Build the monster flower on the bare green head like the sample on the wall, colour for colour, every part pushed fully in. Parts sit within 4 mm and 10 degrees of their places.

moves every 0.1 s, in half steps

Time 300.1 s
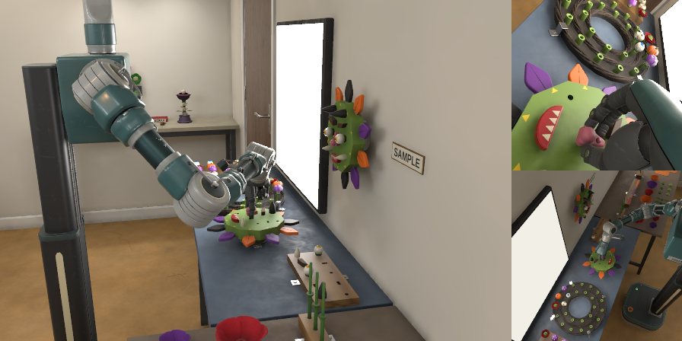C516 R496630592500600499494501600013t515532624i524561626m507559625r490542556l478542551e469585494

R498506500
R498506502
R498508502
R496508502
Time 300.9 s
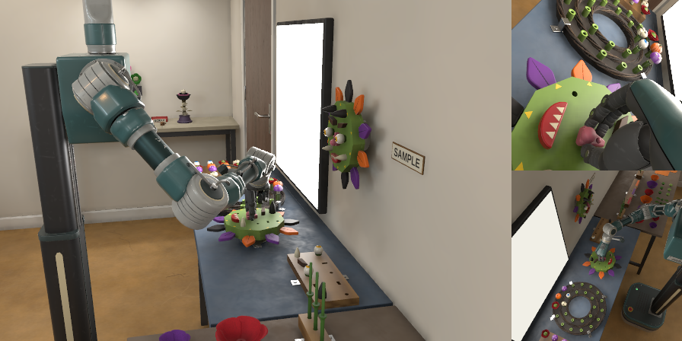C516 R496634593499600499494501600013t515532624i524561626m507559625r490542556l478542551e469586494

R498502500
hold
hold
Rt502508498i499495499m499497499r500501500
R498500500t500501500i500499500m500499500r500501500
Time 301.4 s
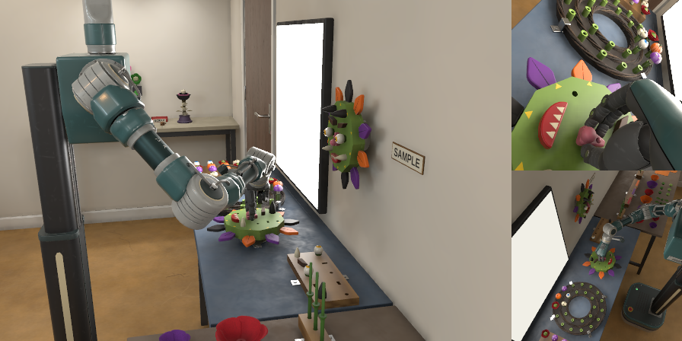C516 R496633592500600499494501600014t515532624i524561626m506560625r490542556l478542551e469586494

Rt500499500i500501500m500501500r500499500
Rt500498500i500501500m500501500r500499500
Rt500498500i500502500m500502500
Rt500497500i500503500m500503500
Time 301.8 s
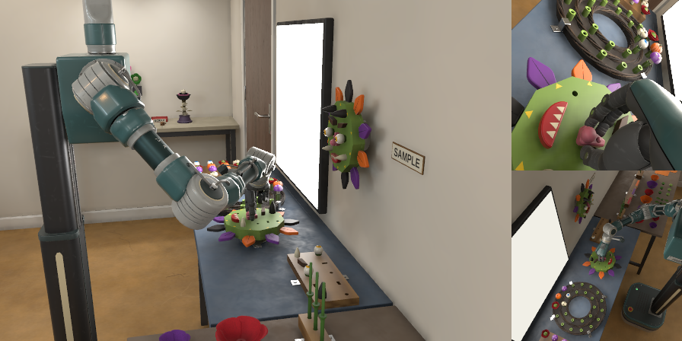C516 R496633592499600499494501600018t515529624i524563626m507562626r490541556l478542551e469586494

R498500502t500495500i500507500m500508500r500499502l500499501
R498498502t500496500i500507500r500499506l501497503
R498488502i500506499m500505500r500499505l500499504
R500472500m500501500l501498504
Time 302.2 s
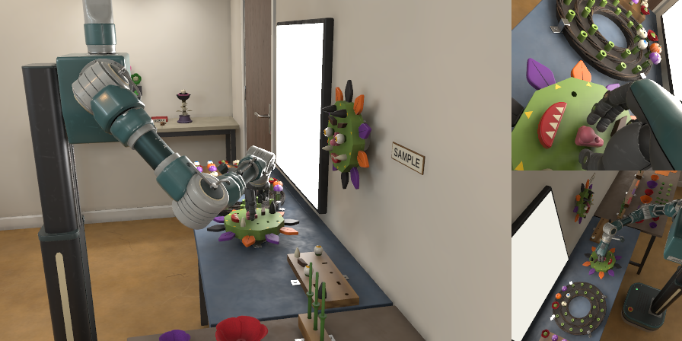C516 R496632592499600499494501600029t515525624i524570625m507569626r490540561l478540554e469586494

R508452488500508500500i500499500r500500502l501499505
R522440470500520500500r500500502l501499504
R542454446498536500500r500500502
R560482424498550500500i500499500r500500502
